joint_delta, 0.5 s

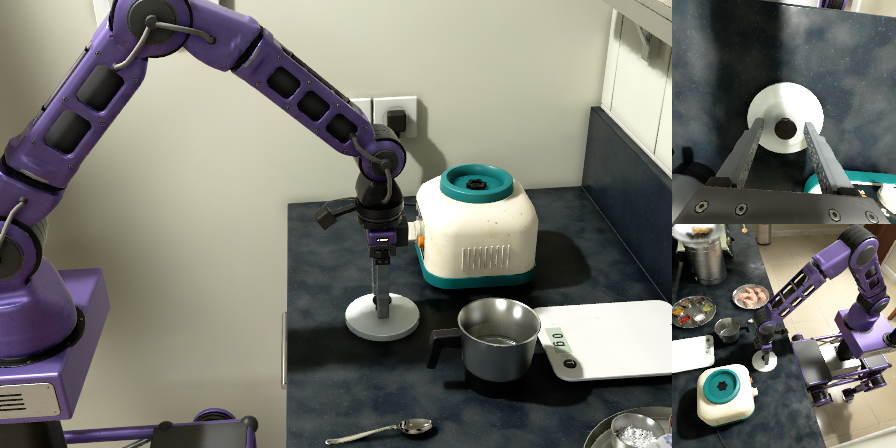R joints -10 35 -1 99 1 46 7, 528 77 40, 0 0 -100, -1 100 0, 54. Torso joints 88. Camera 435 -931 727, 3 88 -48, 100 -5 -4

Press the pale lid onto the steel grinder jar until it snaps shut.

R500505500502500492500460
